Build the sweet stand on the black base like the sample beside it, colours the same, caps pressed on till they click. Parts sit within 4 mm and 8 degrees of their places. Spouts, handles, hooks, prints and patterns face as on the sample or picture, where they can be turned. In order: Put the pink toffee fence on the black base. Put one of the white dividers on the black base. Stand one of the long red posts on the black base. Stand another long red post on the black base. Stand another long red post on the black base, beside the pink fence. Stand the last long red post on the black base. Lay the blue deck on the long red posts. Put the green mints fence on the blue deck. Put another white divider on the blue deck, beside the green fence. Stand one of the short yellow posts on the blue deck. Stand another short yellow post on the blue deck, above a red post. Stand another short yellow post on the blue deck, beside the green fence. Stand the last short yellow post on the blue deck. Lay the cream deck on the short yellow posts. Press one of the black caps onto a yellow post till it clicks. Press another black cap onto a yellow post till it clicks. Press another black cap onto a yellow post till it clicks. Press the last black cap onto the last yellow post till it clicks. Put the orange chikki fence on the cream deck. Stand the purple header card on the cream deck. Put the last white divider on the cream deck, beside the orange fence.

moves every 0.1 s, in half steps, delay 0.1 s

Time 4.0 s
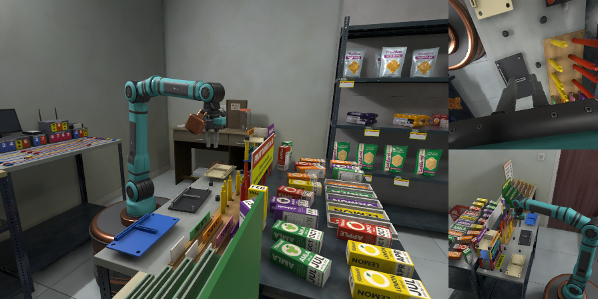C513 R486557506500600500593500464024

B548452500
B549450500
B549450499
B548451499
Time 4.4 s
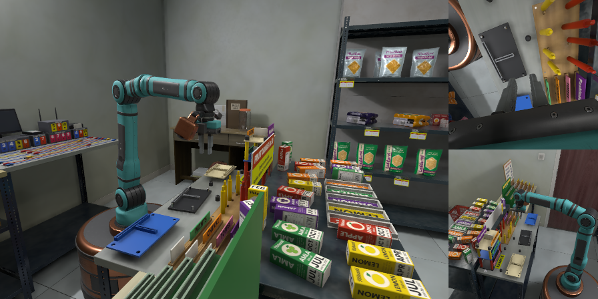C513 R481557478500600500593500463024

B545454499
B542457500
B538461500
B533467500
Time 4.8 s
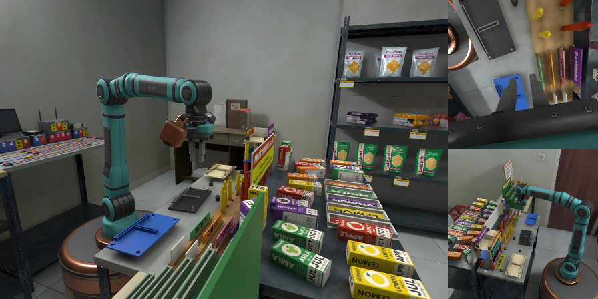C513 R475556451500600500593500463024

B527473500
B520480500
B512487500
hold
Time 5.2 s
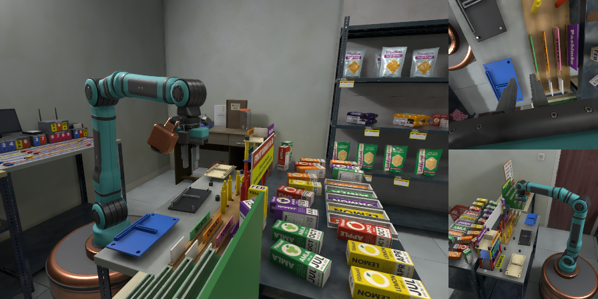C513 R472556434500600500593500463024

hold
hold
hold
hold
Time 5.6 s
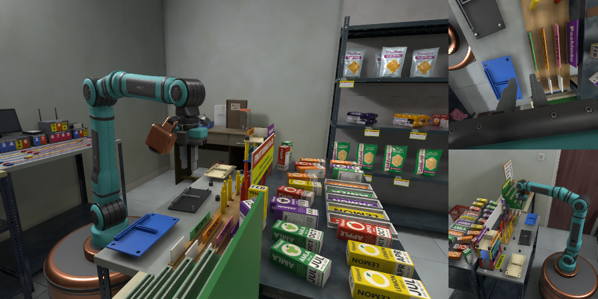C513 R471556433500600500593500463024

hold
hold
R510512497
R524530494
R543554489
